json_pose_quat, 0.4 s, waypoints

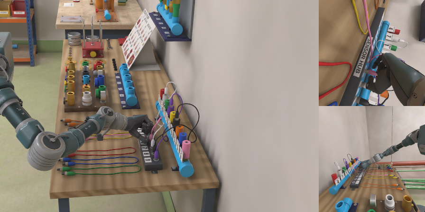R 645 -125 45, 76 -40 -50, 47 88 0, 12, tips 17 27 106, 17 67 108, 7 43 71, -10 41 62, -22 40 56. Base. Camera 369 -1564 915, 18 88 -44, 98 -18 5
{"arm": {"position": [0.645, -0.125, 0.045], "rotation": [0.484, 0.211, 0.841, -0.119], "gripper": 0.012, "thumb": [0.017, 0.027, 0.106], "index": [0.017, 0.067, 0.108], "middle": [0.007, 0.043, 0.071], "ring": [-0.010, 0.041, 0.062], "little": [-0.022, 0.040, 0.056]}, "base": [0.000, 0.000, 0.000]}

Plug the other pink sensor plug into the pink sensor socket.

{"arm": {"position": [0.593, -0.098, 0.074], "rotation": [0.420, 0.198, 0.879, -0.110], "gripper": 0.013, "thumb": [0.017, 0.028, 0.106], "middle": [0.007, 0.044, 0.074], "ring": [-0.010, 0.041, 0.064], "little": [-0.022, 0.040, 0.058]}}
